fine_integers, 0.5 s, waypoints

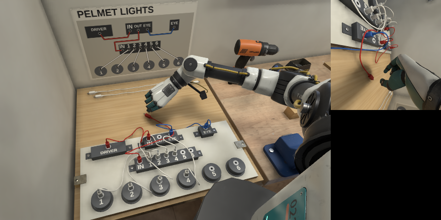R 442 -389 74, 58 2 -82, 9 99 8, 9, tips 15 29 124, 15 64 126, 6 43 74, -10 40 66, -21 39 60. Base. Camera 170 93 677, 27 -61 -74, -89 -45 4
44164,-38927,7359,1402,25215,680,945,1461,2923,12447,1513,6397,12569,648,4339,7424,-976,4043,6621,-2112,3895,5960,0,0,0

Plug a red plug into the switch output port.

45216,-39039,1532,1193,24376,228,985,1449,2931,12448,1499,6400,12569,640,4353,7385,-981,4044,6536,-2087,3887,5961,2,1,2
